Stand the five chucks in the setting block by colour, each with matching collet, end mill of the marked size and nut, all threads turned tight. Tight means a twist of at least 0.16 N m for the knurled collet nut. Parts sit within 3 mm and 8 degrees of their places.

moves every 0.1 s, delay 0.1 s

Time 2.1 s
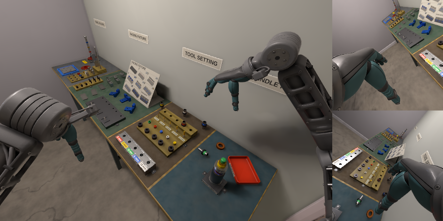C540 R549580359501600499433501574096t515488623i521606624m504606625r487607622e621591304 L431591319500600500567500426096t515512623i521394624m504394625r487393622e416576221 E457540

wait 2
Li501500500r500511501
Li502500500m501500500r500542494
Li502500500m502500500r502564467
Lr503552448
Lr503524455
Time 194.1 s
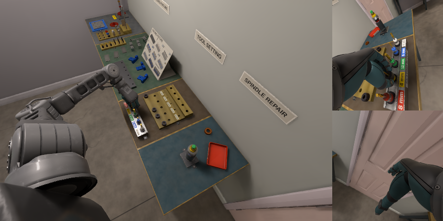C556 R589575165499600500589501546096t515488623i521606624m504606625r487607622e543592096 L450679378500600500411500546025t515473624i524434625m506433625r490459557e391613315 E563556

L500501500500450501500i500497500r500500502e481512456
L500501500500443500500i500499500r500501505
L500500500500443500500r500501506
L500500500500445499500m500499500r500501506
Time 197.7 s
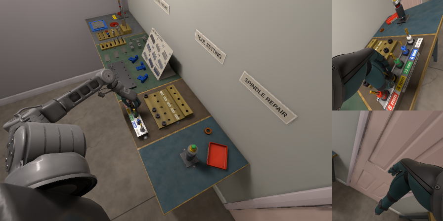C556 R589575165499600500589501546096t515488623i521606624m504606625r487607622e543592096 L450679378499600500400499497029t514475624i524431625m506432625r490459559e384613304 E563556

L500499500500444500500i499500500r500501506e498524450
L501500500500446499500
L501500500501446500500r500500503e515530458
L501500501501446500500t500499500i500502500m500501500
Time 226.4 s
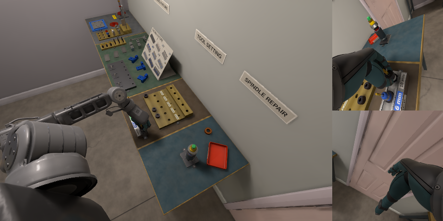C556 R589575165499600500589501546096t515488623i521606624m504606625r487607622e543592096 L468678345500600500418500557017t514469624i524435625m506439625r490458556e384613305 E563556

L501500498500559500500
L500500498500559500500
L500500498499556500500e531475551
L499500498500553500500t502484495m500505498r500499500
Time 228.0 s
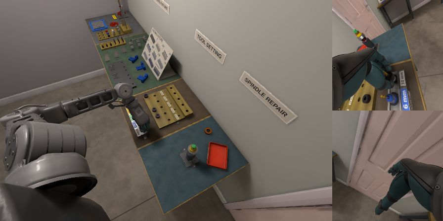C556 R589575165499600500589501546096t515488623i521606624m504606625r487607622e543592096 L468679344500600500414500551029t515475624i524431625m506431625r490459564e382611304 E563556

L500500500500441500500
L500500500500441500500
L501500500501441500500e507524433
L501501499501441500500t500498500i500501500
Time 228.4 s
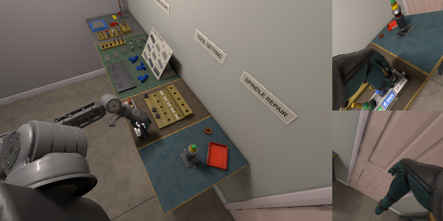C556 R588575165499600500589501546096t515488623i521606624m504606625r487607622e543592096 L467679344499600500404499471029t515476624i524431625m506431625r490459566e380617279 E563556

L502501499500441500500t500495500i500505500m501504500e547547423
L501500499500441500500t500495500e560544429
L502500499500455500500t500495500i500505500m500504500e547529454
L501499499501477500500t500501500i499500500m500504500
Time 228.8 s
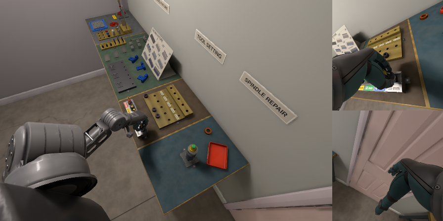C556 R589575165499600500589501546096t515488623i521606624m504606625r487607622e543592096 L467679344501600499446500416022t515472625i524435625m507435625r490459566e394630256 E563556

Lt501498500i500501500m500501500
Lt501491498i499504499m500502499r500500499
Lt501484496i499508498m499505498r500500497
L501501500t502482494i499509497m499507497
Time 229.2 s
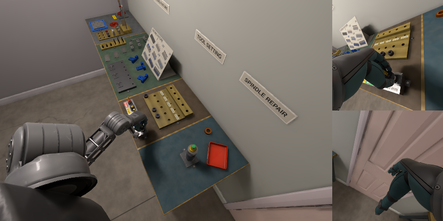C556 R589575165499600500589501546096t515488623i521606624m504606625r487607622e543592096 L467678344500600500455500410020t515470625i524435626m506436625r490459564e400633251 E563556

Lt502484495r500500497
L501500501500515500500t502483495i499510497m500508497r500500497
L501500500500537501500
L500500501500553501500t503483495r500499497
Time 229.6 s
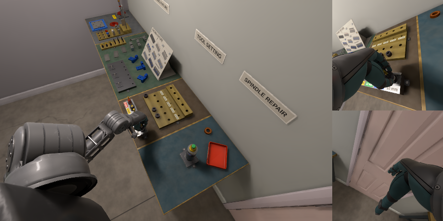C556 R589575165499600500589501546096t515488623i521606624m504606625r487607622e543592096 L467679344500600500437500423018t514470624i524437625m506437624r490459561e391628259 E563556

L501500500499557500500e447442584
L501500500499557499500e467446582
L501500500499556499500r500499497e489464569
L501501500499556499500e510498547
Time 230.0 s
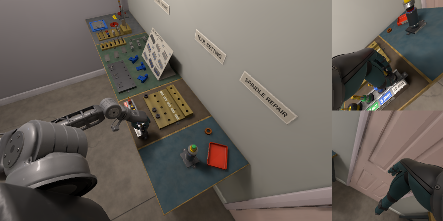C556 R588575165499600500589501546096t515488623i521606624m504606625r487607622e543592096 L467679344499600500401499490018t515470624i524437625m506438624r490458558e376608290 E563556

L501500499499558499500e525524532
L501500499499559499500
L501500499500560500500
L500500499500560500500
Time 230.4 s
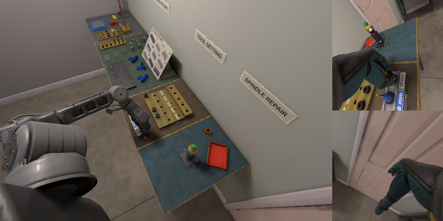C556 R588575165499600500589501546096t515488623i521606624m504606625r487607622e543592096 L467679344500600500424500565018t516470624i524437625m506438624r490457556e385612308 E563556

L501500499500559500500
L500500499500558500500
L500501500500555500500e532474549
L500501500499550501500t500487497i499506499m500504499
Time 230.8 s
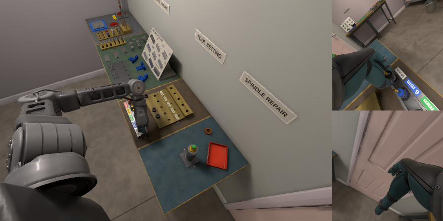C556 R589575165499600500589501546096t515488623i521606624m504606625r487607622e543592096 L468679344500600500494500600018t516470624i524437625m506438624r490457556e396604329 E563556

L500500500500540501500t500496499i500502500m500501500
L500500499500526500500t500501500i500499500m500499500
L500501499500504500500t500504500i500497500m500497500
L500501500500483500500t500504500i500496500m500496500
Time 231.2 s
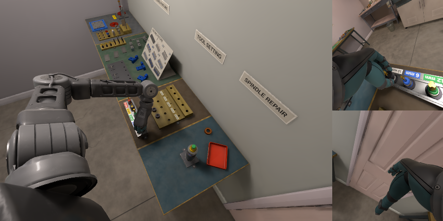C556 R589575165499600500589501546096t515488623i521606624m504606625r487607622e543592096 L468679344500600500531500595022t516472625i525435626m506436625r490457556e403599337 E563556

L500501499500462500500
L500500500500448499500m500498500r500501502
L499500500500442500500i499499500m500498500r500501505
L499500500500441500500r500502506e466519449
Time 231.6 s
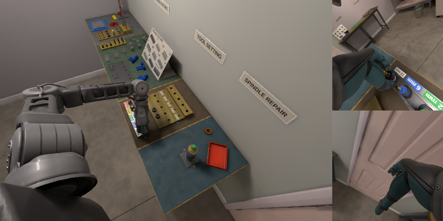C556 R589575165499600500589501546096t515488623i521606624m504606625r487607622e543592096 L468679344500600500469500595028t515475625i524432626m506433625r490458558e392606323 E563556

L500500500500441500500r500502506
L500500500500441500500r500501505
L500500500500441500500
L500500500500441500500
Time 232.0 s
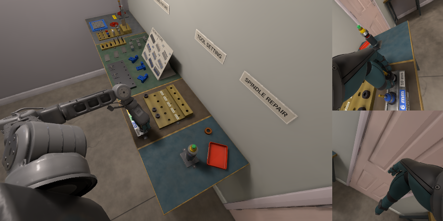C556 R589575165499600500589501546096t515488623i521606624m504606625r487607622e543592096 L468679344499600499414500551029t515475625i524431626m506432625r490460564e384611307 E563556

L500500500501441500500r500500501
L500500499501441500500
L501500499501441500500e515529429
L501500499500441499500t500494500i500506500m500504500
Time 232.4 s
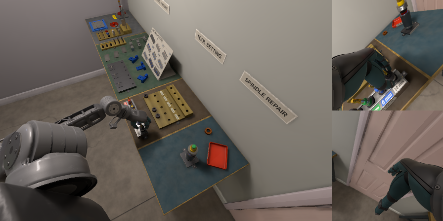C556 R588575165499600500589501546096t515488623i521606624m504606625r487607622e543592096 L467679344499600500408499462029t515475625i524431626m506431625r490460566e381619275 E563556

L502500499500441499500
L501501499500446500500t499494500i500506500m500504501e556538440
L502500499500466501500t500500499i500501499m500504500e536522468
L501500500500486501500t500498499i500503499m501500500
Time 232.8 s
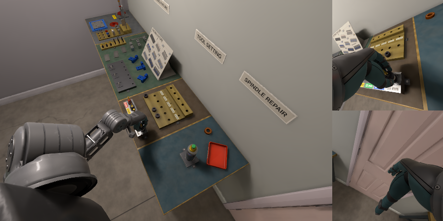C556 R589575165499600500589501546096t515488623i521606624m504606625r487607622e543592096 L468679344501600499454500411021t514472625i524436626m506435626r490460566e400633252 E563556

Lt502490497i499506498m500503498r500500499
Lt502484496i499509498m500505497r500500497
Lt503480495i498510498m499507497
Li498510497r500500497
